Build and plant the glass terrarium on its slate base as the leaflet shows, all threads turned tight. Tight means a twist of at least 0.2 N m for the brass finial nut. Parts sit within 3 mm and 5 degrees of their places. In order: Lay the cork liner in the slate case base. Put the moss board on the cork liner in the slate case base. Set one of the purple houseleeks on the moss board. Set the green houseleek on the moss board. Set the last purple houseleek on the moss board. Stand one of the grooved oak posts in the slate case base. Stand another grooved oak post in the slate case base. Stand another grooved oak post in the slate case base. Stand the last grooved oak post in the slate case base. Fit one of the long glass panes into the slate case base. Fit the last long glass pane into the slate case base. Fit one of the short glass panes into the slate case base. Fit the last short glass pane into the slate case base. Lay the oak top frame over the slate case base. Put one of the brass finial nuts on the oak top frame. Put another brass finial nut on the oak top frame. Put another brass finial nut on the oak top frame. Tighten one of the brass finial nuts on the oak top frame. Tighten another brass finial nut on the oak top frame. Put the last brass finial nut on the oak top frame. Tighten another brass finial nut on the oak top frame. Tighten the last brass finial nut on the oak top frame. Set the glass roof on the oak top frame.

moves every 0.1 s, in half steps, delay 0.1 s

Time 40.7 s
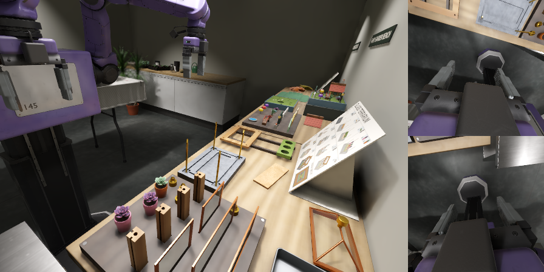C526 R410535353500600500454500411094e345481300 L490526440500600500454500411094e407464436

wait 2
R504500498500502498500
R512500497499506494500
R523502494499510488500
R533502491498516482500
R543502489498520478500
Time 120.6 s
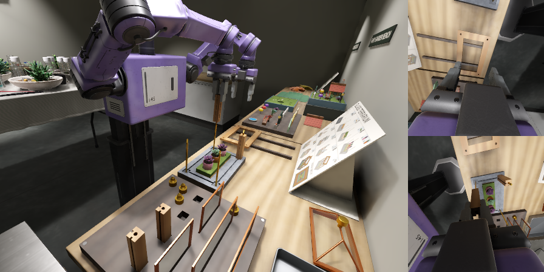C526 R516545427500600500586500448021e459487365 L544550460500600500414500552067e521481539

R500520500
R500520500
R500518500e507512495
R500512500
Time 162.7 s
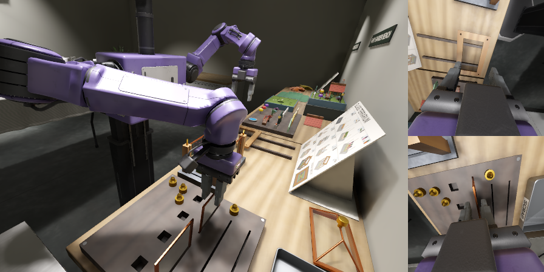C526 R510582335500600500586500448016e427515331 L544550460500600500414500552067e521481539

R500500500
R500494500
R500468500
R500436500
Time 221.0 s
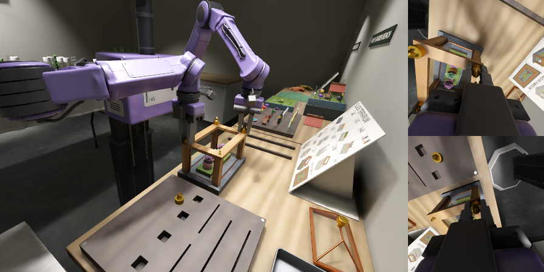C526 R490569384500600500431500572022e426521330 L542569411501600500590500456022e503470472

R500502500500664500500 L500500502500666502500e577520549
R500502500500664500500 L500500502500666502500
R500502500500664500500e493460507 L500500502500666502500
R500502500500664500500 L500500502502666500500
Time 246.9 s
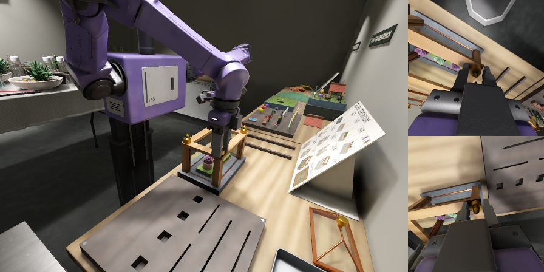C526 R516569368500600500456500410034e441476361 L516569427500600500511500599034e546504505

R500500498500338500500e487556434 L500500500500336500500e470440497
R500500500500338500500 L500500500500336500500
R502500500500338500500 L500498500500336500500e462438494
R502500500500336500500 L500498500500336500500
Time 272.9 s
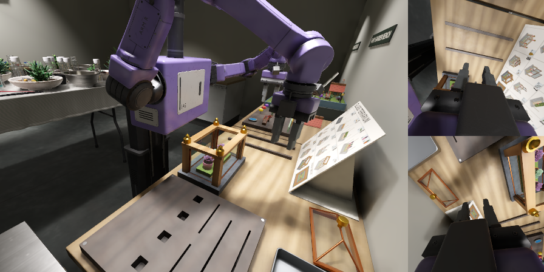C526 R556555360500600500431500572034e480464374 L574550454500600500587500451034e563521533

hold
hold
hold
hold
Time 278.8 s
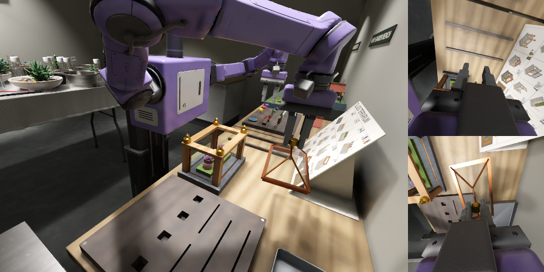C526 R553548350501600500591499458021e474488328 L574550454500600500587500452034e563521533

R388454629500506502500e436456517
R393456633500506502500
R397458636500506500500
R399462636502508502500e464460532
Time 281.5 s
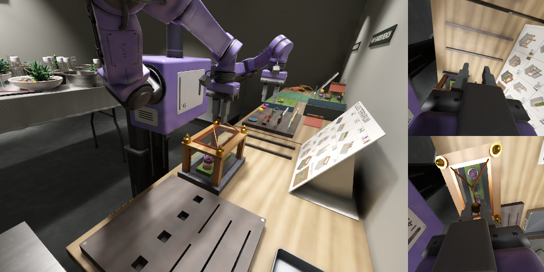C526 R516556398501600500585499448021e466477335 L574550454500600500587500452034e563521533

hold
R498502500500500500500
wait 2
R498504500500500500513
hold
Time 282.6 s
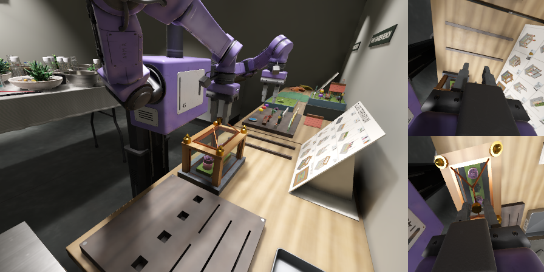C526 R516556398500600500585500448034e466477335 L574550454500600500587500452034e563521533

R503414452e446508478
R507414412e428524460
R510436372e424546444
R511466344e424564436
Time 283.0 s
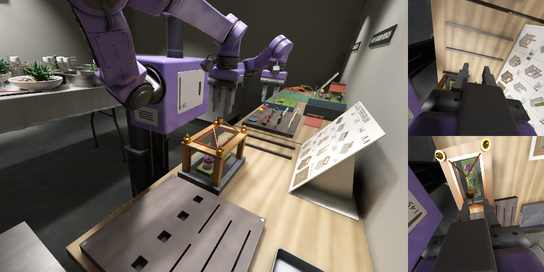C526 R517544391501600500585500448034e459478332 L574550454500600500587500452034e563521533

R512486328e428574436
R513496322e436576445
R513500320e445576454
R512502328
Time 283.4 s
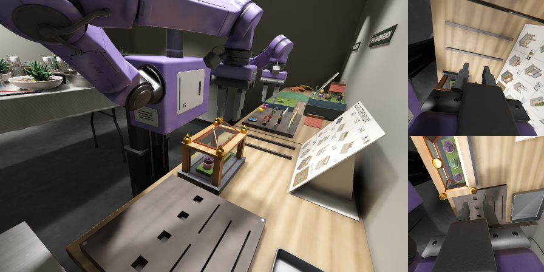C526 R519541364501600501585500448034e447489322 L574550454500600500587500452034e563521533

R511506342
R507512374
R505520416
R503524454
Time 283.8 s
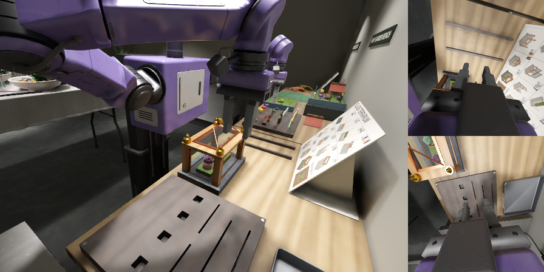C526 R520542341500600501585500448034e441498317 L574550454500600500587500452034e563521533

R502520480
hold
R500506498
hold
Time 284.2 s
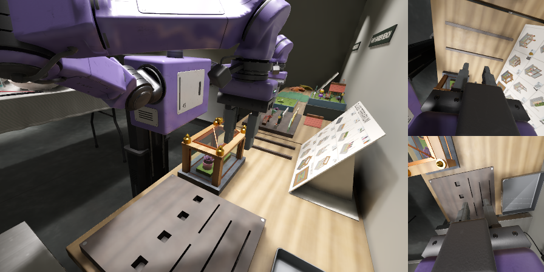C526 R521545337500600500586500448034e440501316 L574550454500600500587500452034e563521533

hold
hold
hold
hold
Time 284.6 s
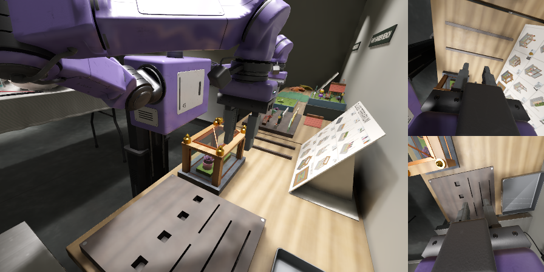C526 R521545337500600500585500448034e440501316 L574550454500600500587500452034e563521533

hold
hold
hold
hold
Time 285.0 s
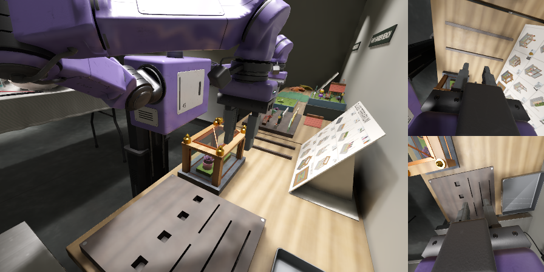C526 R521545337500600500585500448034e440501316 L574550454500600500587500452034e563521533

done
